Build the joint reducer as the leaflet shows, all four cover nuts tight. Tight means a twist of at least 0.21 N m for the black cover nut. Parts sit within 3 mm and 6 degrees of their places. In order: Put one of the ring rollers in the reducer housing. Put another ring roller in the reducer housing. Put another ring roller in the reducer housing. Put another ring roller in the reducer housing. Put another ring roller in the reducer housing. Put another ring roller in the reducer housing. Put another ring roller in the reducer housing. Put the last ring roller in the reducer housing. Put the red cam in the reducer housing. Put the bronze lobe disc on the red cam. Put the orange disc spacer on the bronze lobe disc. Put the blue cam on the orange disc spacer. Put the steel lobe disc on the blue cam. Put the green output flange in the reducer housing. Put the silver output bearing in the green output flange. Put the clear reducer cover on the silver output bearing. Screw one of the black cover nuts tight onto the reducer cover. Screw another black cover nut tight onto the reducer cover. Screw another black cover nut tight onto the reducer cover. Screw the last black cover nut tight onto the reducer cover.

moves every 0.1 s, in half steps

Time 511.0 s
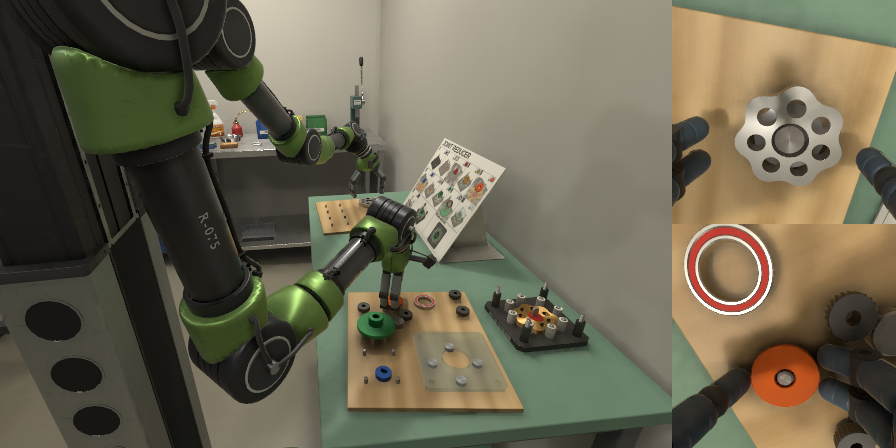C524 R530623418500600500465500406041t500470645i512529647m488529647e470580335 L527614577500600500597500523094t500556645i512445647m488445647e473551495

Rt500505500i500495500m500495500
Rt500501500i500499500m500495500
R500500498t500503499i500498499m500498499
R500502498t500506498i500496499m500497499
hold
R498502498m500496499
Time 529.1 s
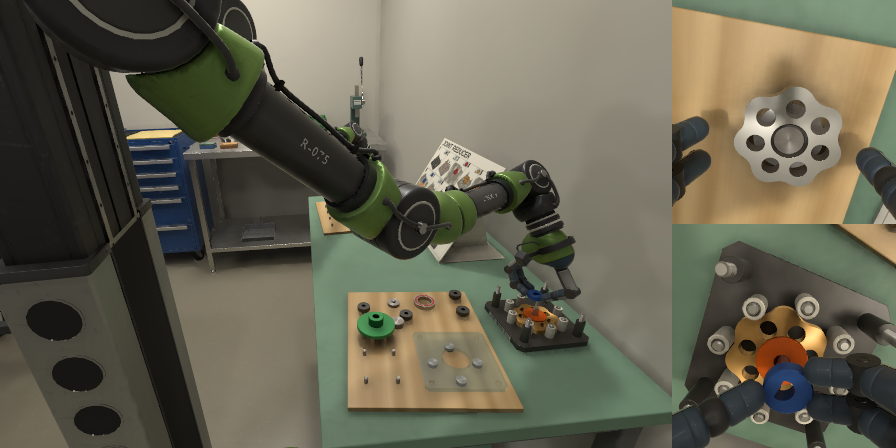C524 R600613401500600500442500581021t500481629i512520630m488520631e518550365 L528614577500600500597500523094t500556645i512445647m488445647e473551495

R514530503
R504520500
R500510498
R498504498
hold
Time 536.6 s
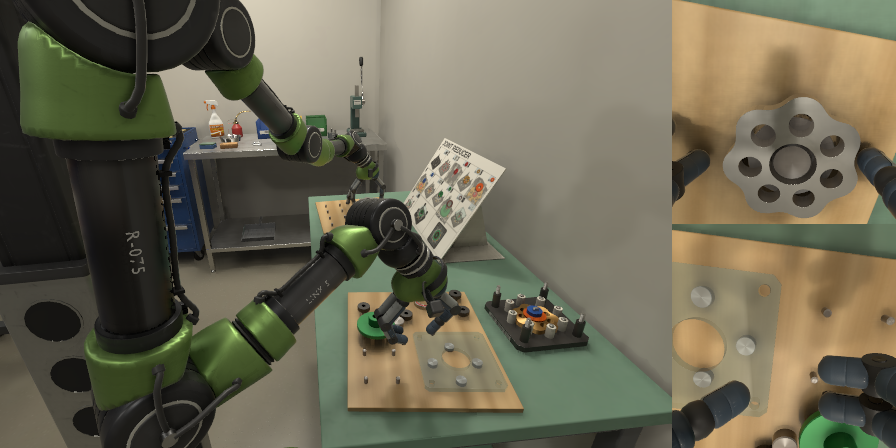C524 R530610370501600500402501478037t500472629i512527631m488526630e449579314 L527622577500600500597500523105t500557645i512424646m488445647e474550497

R454500479500480502500
R481500491
hold
hold
hold
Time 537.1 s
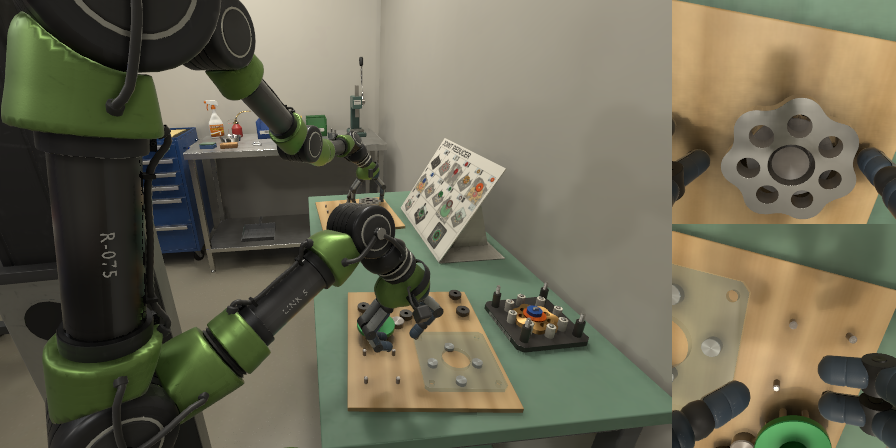C524 R525610368500600500405500470037t500472629i512527631m488526630e444578310 L528622577500600500597500522105t500557645i512424646m488445647e474549497

hold
hold
Lt500492500m500516500
hold
hold
Lt500495500m500507500
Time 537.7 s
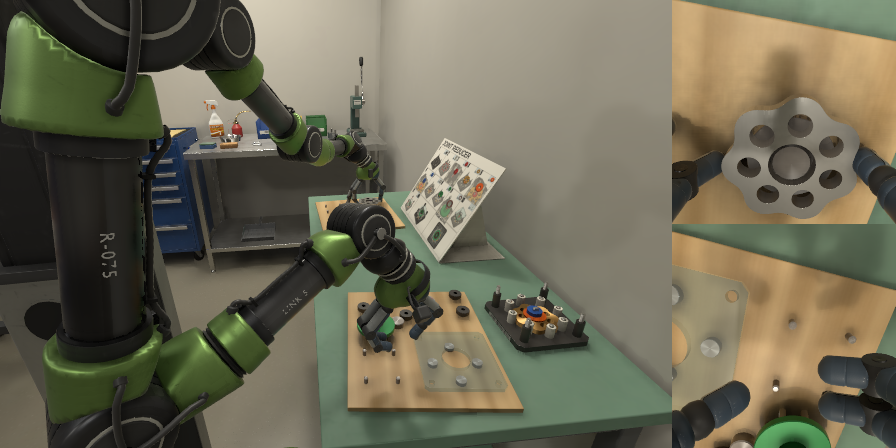C524 R525610368500600500405500470037t500472629i512527631m488526630e444578310 L527622577500600500597500522094t500551645i512424646m488456647e474550497

Lt500493501m500512500
Lt500491501m500516499
Lt500489501m500520498
Lt500487500
Lt500485500m500520498
Lt500483499
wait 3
L498494496
L498488498
L498482498
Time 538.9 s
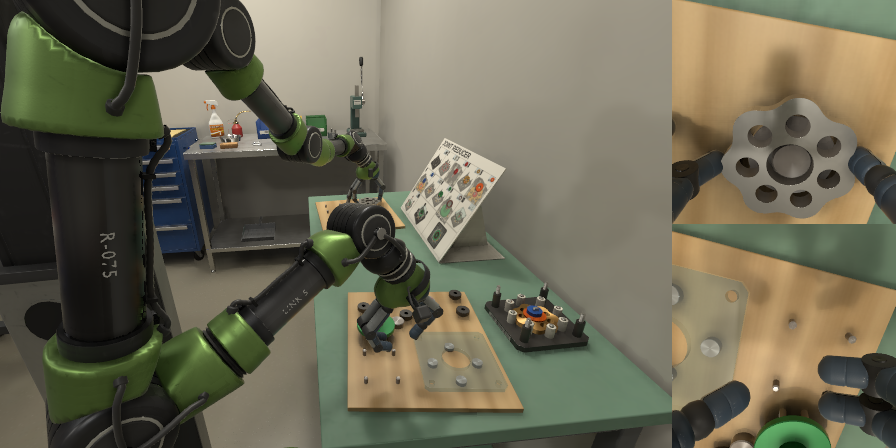C524 R525610368500600500405500470037t500472629i512527631m488526630e444578310 L527622577500600500597500522092t500549645i512424646m488455647e474550496

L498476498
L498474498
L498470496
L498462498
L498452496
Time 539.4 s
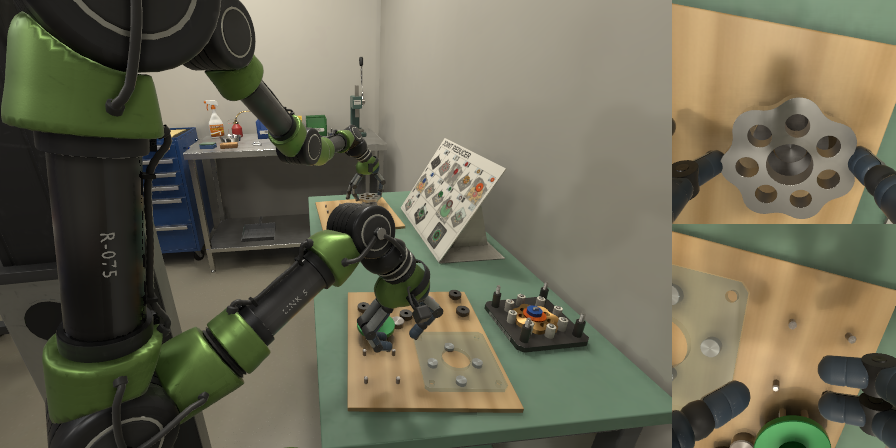C524 R525610368500600500405500470037t500472629i512527631m488526630e444578310 L527616577500600500597500523092t500549645i512424646m488455647e473551496

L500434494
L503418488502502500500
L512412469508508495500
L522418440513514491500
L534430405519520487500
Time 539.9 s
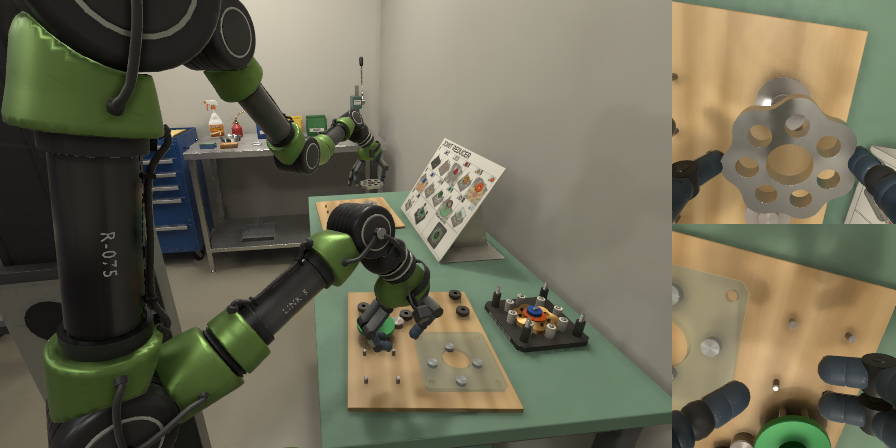C524 R525610368500600500405500470037t500472629i512527631m488526630e444578310 L530601572503600505598496518090t500548645i512424646m488457647e472556491

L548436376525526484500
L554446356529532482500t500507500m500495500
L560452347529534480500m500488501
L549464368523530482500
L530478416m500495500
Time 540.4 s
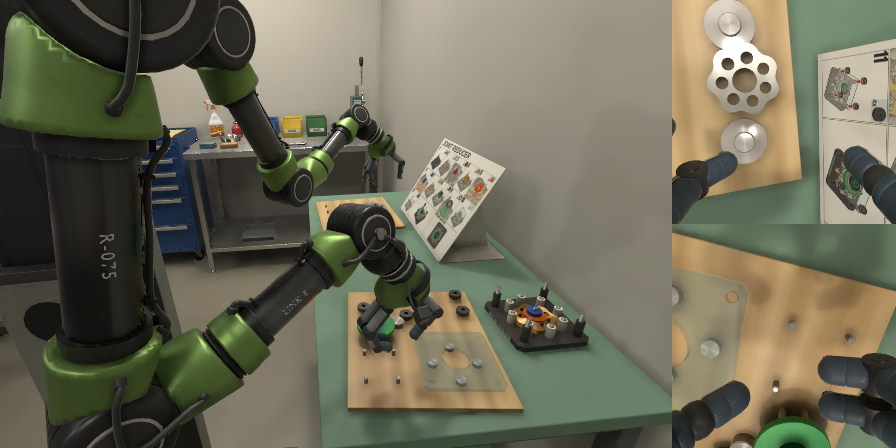C524 R525610368500600500405500470037t500472629i512527631m488526630e444578310 L541590544519596522598482494087t500548645i512424646m488462647e468570469

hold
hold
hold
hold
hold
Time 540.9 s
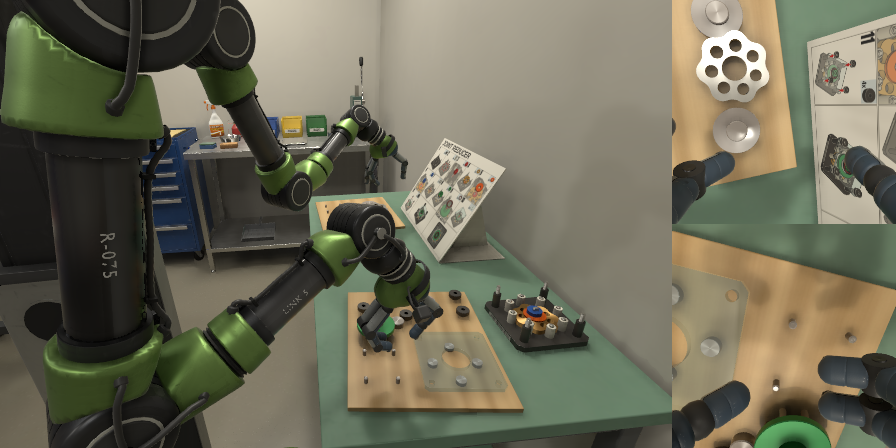C524 R525610368500600500405500470037t500472629i512527631m488526630e444578310 L542590542520595522598481492088t500548645i512424646m488461647e467572466

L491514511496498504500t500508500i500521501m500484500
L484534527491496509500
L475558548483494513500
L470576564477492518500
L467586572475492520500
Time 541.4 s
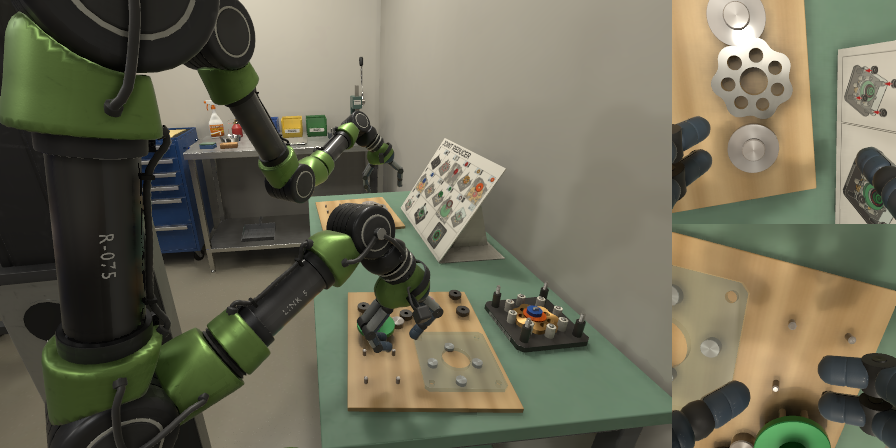C524 R525610368500600500405500470037t500472629i512527631m488526630e444578310 L538600550512598513599488497093t500556645i512445647m488446647e469569471

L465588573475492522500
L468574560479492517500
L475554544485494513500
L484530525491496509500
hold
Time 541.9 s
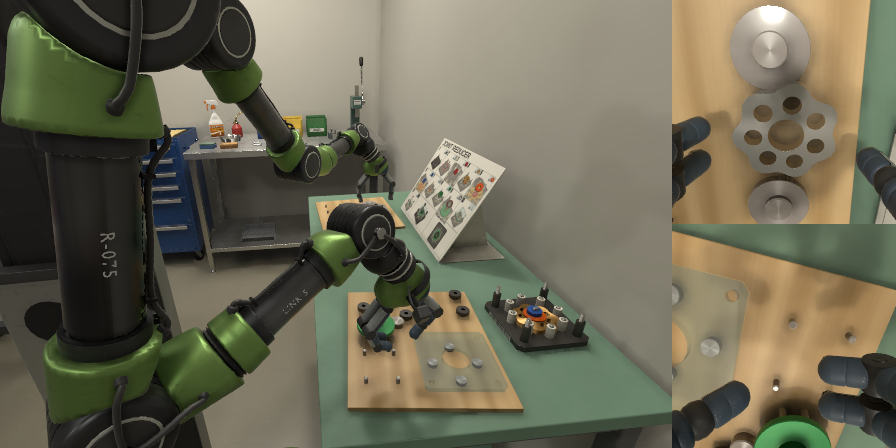C524 R525610368500600500405500470037t500472629i512527631m488526630e444578310 L533614561500600500600500502093t500556645i512445647m488445647e473560485

hold
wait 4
L500498498
L500498500
hold
hold
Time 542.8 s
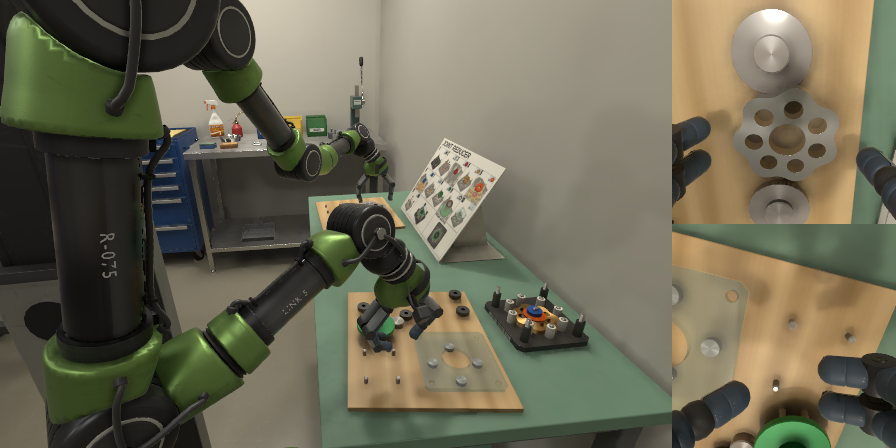C524 R525610368500600500405500470037t500472629i512527631m488526630e444578310 L533614561500600500600500503093t500556645i512445647m488445647e473559486

hold
Lt500501500i500491500m500499500
Li500495501
Li500495501
Li500495500
Li500494500
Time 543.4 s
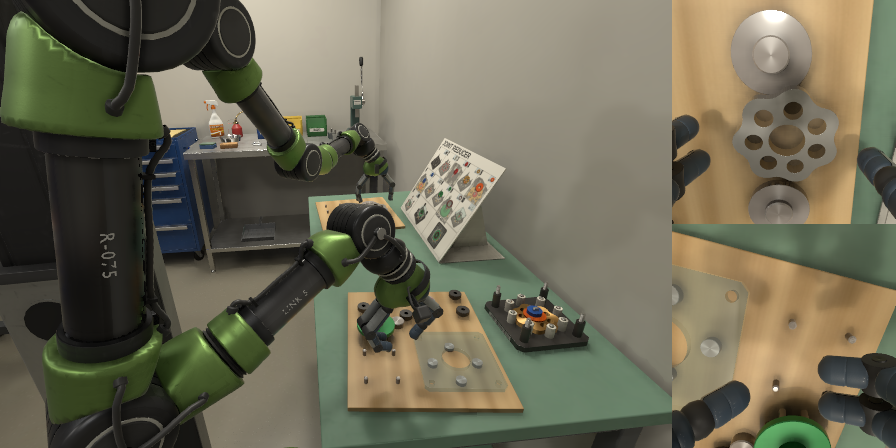C524 R525610368500600500405500470037t500472629i512527631m488526630e444578310 L533614561500600500600500503099t500557645i512437648m488445647e473559486

Li500494500
Li500494499
Li500494499
Li500494499
Li500494499
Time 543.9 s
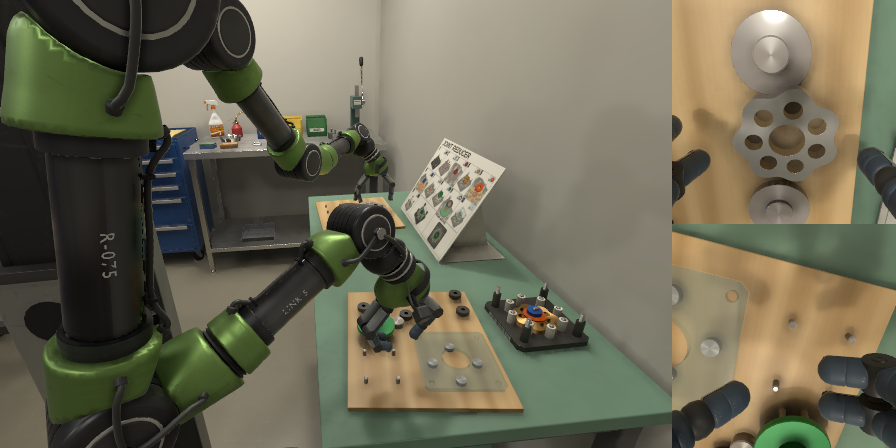C524 R525610368500600500405500470037t500472629i512527631m488526630e444578310 L533614561500600500600500503104t500557645i512426646m488445647e473559486

Li500496499
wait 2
L498502494512500501500
L495508492520500505500
L495518492520500505500
L498528494
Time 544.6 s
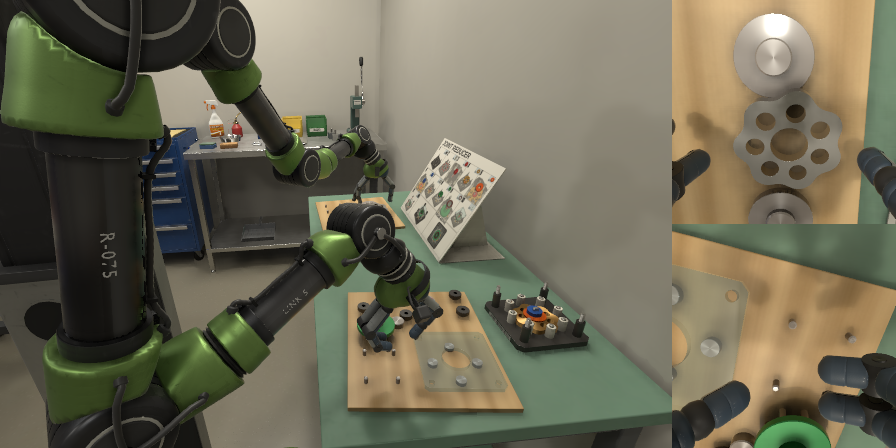C524 R525610368500600500405500470037t500472629i512527631m488526630e444578310 L533615561498600508600501503105t500557645i512424646m488445647e472562482

L498534496
L498538498
L498528500
L498520498
hold
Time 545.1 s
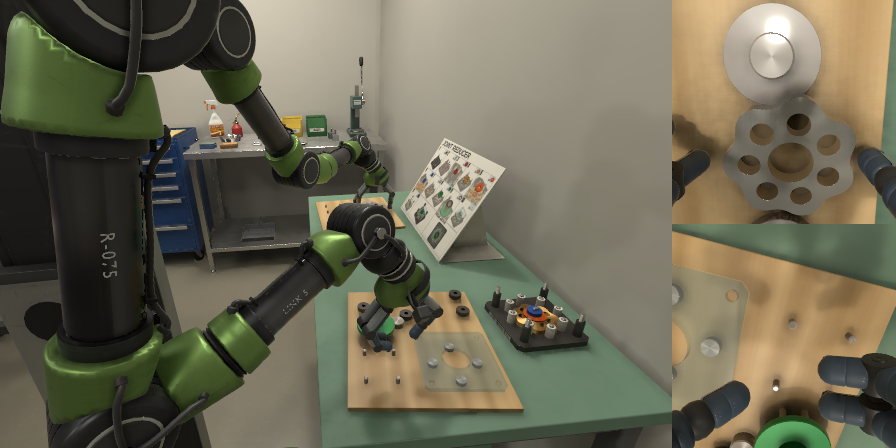C524 R525610368500600500405500470037t500472629i512527631m488526630e444578310 L533622561498599510600502503105t500557645i512424646m488445647e472563481

hold
hold
hold
Lt500492500m500516500
hold
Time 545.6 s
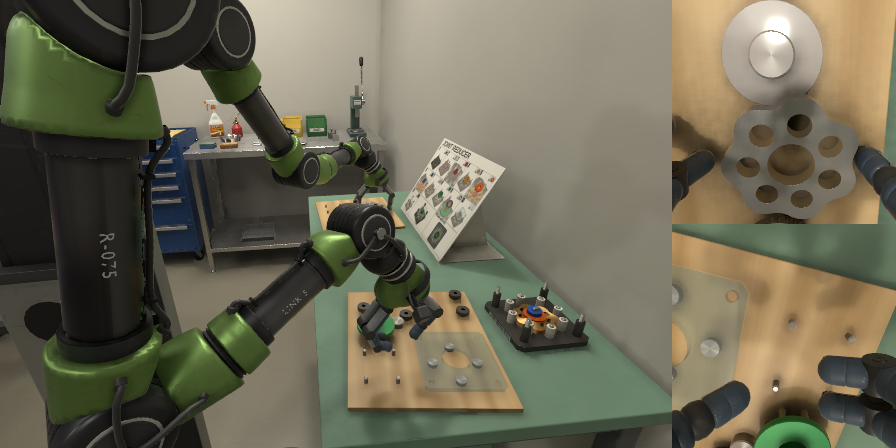C524 R525610368500600500405500470037t500472629i512527631m488526630e444578310 L533623561498599510600502503098t500553645i512424646m488452647e472563481

hold
Lt500496500m500508500
Lt500495500m500513499
Lt500492500m500517498
Lt500491500m500520498
Lt500488500
Lt500486500m500520497
Lt500484500
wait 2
L498494498
L498492498
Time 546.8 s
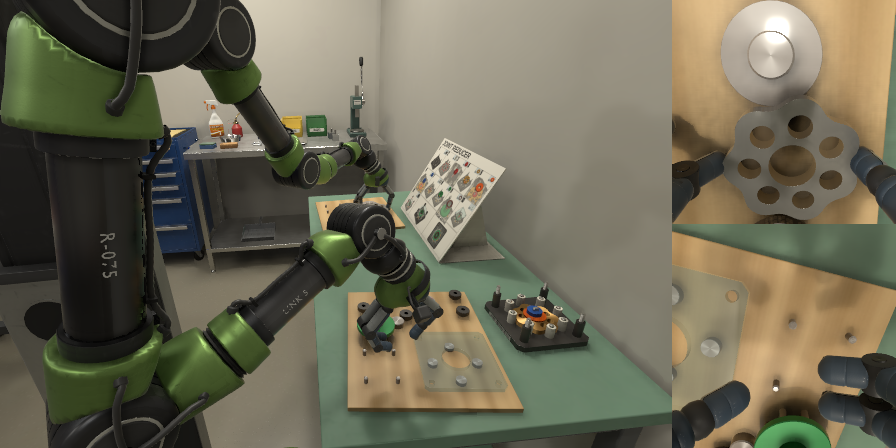C524 R525610368500600500405500470037t500472629i512527631m488526630e444578310 L533623561498599510600502503093t500550645i512424646m488457647e472563481

L498488498
L498484498
L500480498
L500476498
L500464498
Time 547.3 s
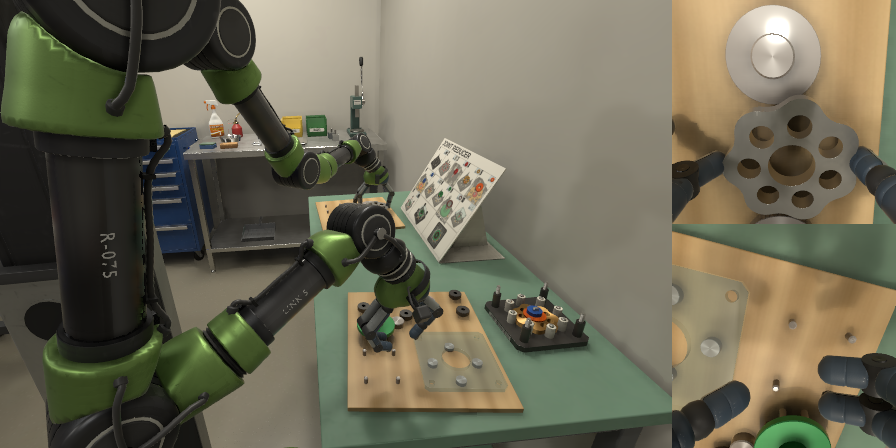C524 R525610368500600500405500470037t500472629i512527631m488526630e444578310 L533621561498599510600502503092t500550645i512424646m488457647e472563481

L498452498
L498434496
L497418492500502500500
L500414476500506500500
L505420452498510500500
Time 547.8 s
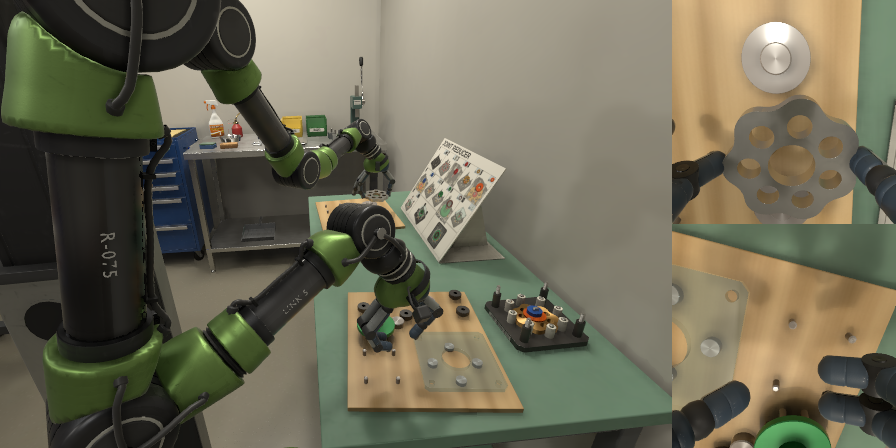C524 R525610368500600500405500470037t500472629i512527631m488526630e444578310 L533608560498599510600502502092t500550645i512424646m488457647e472563480

L508436413498516500500
L512450381498522502500
L516460355496528502500
L521464342496532502500
L527472336494532502500
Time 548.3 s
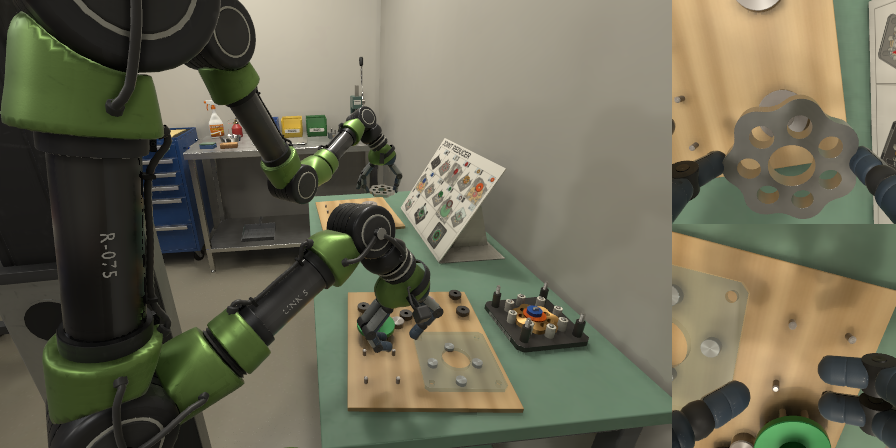C524 R525610368500600500405500470037t500472629i512527631m488526630e444578310 L536597537499600510599502485092t500550645i512424646m488457647e470570469

L535482335494532502500
L543490337494532502500
L553494338496534502500
L561496339496534502500
L565498341496534502500
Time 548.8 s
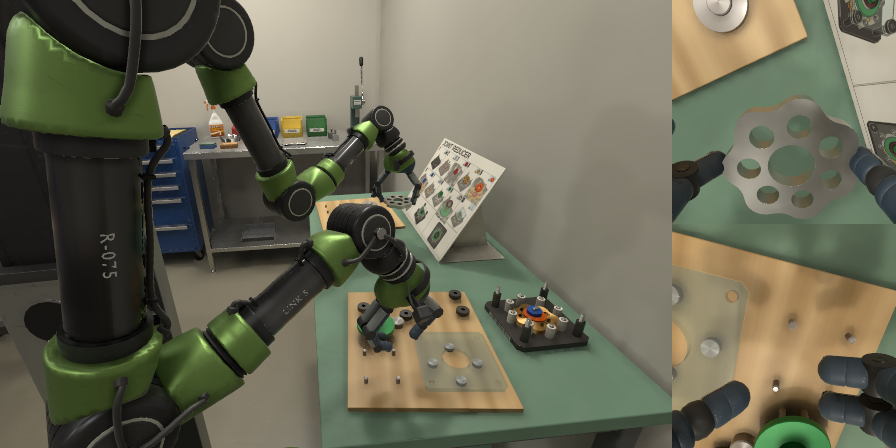C524 R525610368500600500405500470037t500472629i512527631m488526630e444578310 L545595503499600508593504462092t500550645i512424646m488457647e469575455

L565498343496532502500
L565498343494532500500
L565498341494532500500
L567498343494532500500
L569498343496532500500
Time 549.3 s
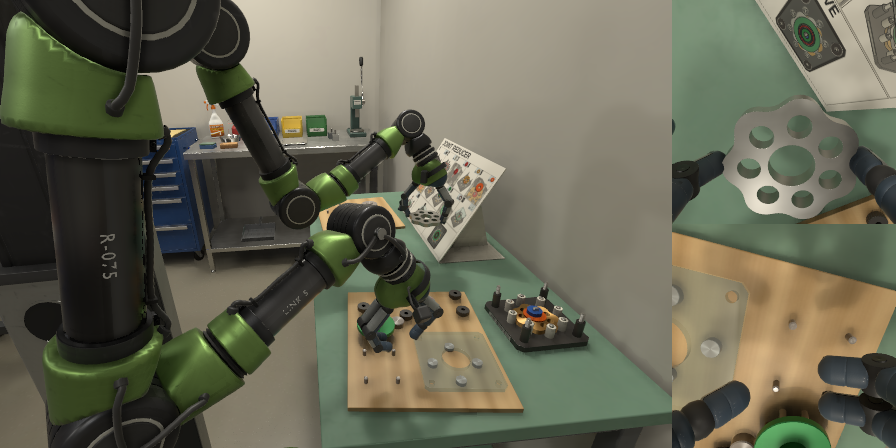C524 R525610368500600500405500470037t500472629i512527631m488526630e444578310 L560595470499600505581504442092t500550645i512424646m488457647e474575446

L569498345496532500500
L574498347496534498500
L578500350496534498500
L584504356496534498500
L590512359496532500500
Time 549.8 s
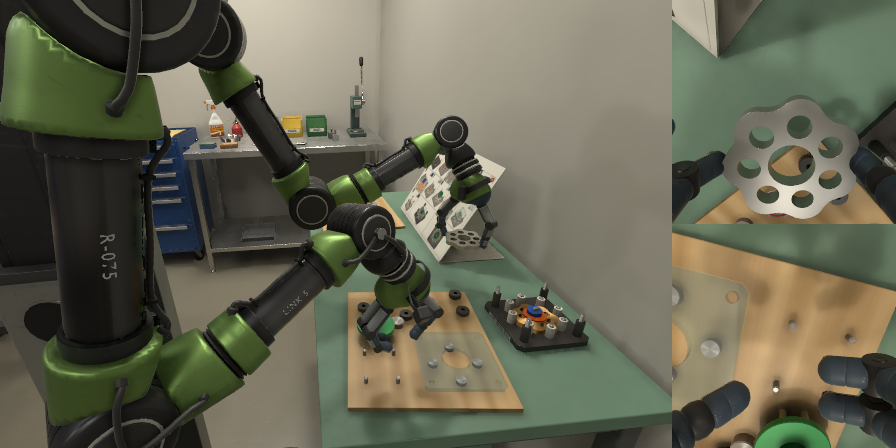C524 R525610368500600500405500470037t500472629i512527631m488526630e444578310 L576596438499600504565503424092t500550645i512424646m488457647e485571439

L597518363496532498500
L597522367496532498500
L594524377496530498500
L585528390496528498500
L566542413496522498500
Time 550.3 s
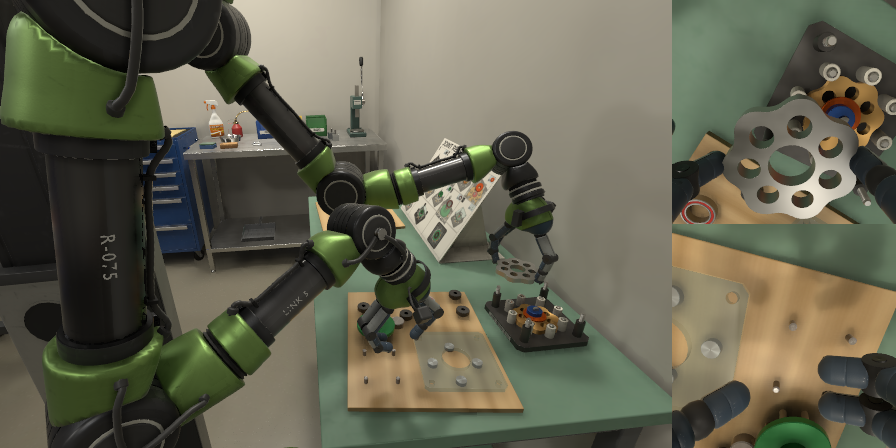C524 R525610368500600500405500470037t500472629i512527631m488526630e444578310 L596601411499600502546502411092t500550645i512424646m488457647e503560430

L546554439498516498500
L526560466
L511556485
L502540498
L498522502498500498500
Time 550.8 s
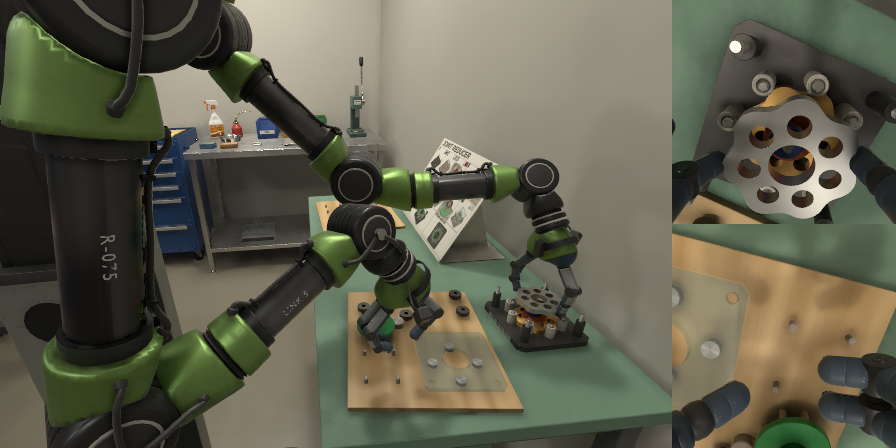C524 R525610368500600500405500470037t500472629i512527631m488526630e444578310 L602613403500600501540501408092t500550645i512424646m488457647e509554427

L498510504
hold
hold
L498498500
hold
hold
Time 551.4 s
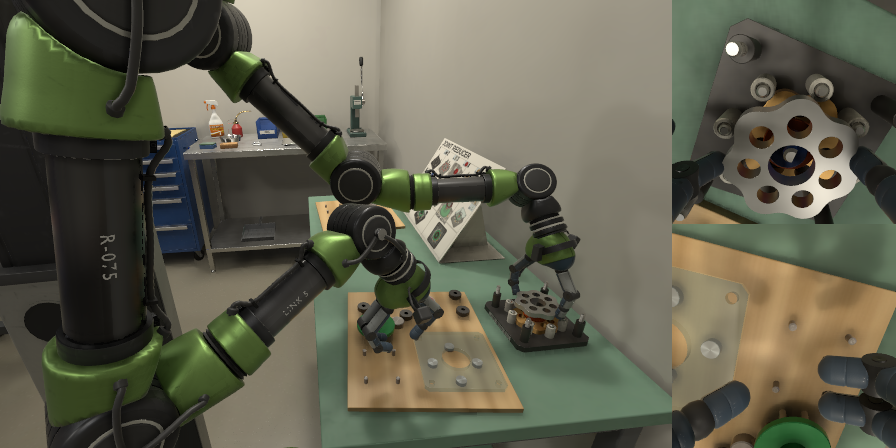C524 R525610368500600500405500470037t500472629i512527631m488526630e444578310 L602615403500600500540500408092t500550645i512424646m488457647e509554427

hold
hold
hold
L496496502
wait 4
L496502502
L496506502498502502500
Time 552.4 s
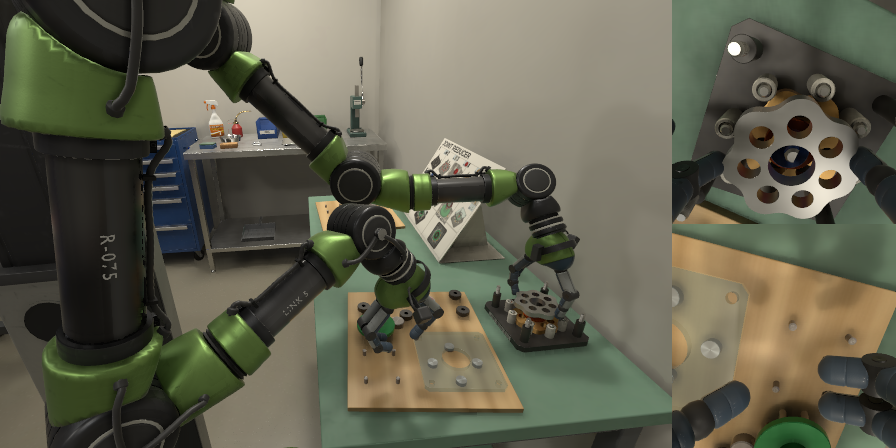C524 R525610368500600500405500470037t500472629i512527631m488526630e444578310 L602615403500600500540500408092t500550645i512424646m488457647e509554427

L496508502
L498504502
L498502500
L498502500
L498502500
